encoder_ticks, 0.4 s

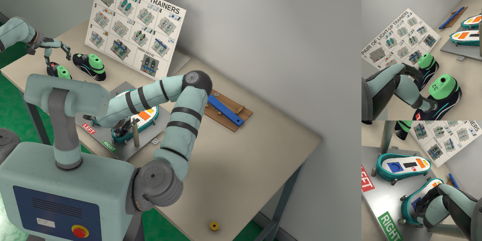R joints 116 36 -91 129 107 -108 168, 386 -10 36, -13 3 -99, 96 -25 -13, 0, tips 15 31 90, 16 47 92, 5 36 63. L joints 89 82 -69 86 135 -67 0, 598 304 112, -8 -9 -99, -77 64 0, 63, tips 13 -1 104, 18 -77 106, 4 -77 106. Torso joints 164. Base. Camera -444 -414 1195, 62 15 -77, 24 -97 1
3372,2461,1014,3510,3270,817,3955,0,15,31,90,16,47,92,5,36,63,3057,2983,1262,3025,3579,1287,2047,63,13,-1,104,18,-77,106,4,-77,106,164,0,0,2048

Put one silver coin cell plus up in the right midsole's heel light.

3396,2474,1043,3508,3317,799,3946,0,14,31,91,15,48,92,5,36,63,3062,2987,1263,3028,3581,1283,2051,63,13,-1,104,18,-77,106,4,-77,106,161,0,0,2048
